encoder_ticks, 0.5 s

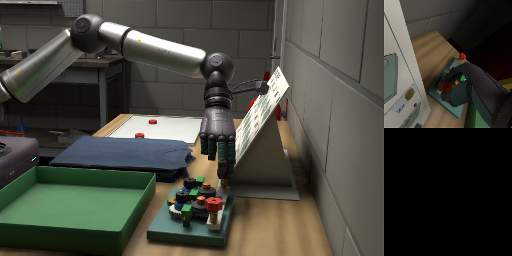R joints -15 55 -36 54 -8 68 80, 699 -123 84, 0 0 -100, 11 -99 0, 25, tips 15 27 124, 24 68 125, 6 67 125, -10 42 56, -22 41 51. Torso joints 565. Base. Camera 733 -1094 412, -11 97 -24, 99 11 2
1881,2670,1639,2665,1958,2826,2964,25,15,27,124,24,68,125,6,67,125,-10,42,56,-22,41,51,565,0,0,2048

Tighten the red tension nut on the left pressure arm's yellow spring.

1916,2551,1731,2846,1923,2546,2667,38,15,21,124,24,73,125,6,74,125,-10,41,61,-22,40,56,565,0,0,2048
